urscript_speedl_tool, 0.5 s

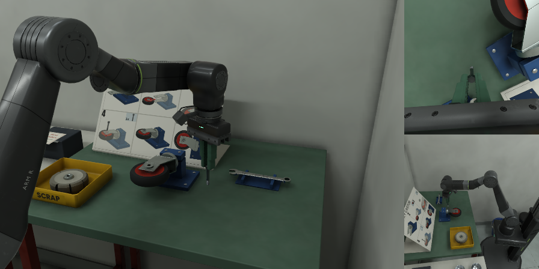R 15 433 859, 0 100 0, -69 0 72, 12. Base. Camera 518, 0 38 92, 100 0 0

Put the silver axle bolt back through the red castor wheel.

speedl(in_tool([0.017, 0.011, -0.145, 0.00, 0.00, -0.29]), a=5)
rq_move(255)
set_base([0.000, 0.000, 0.000])
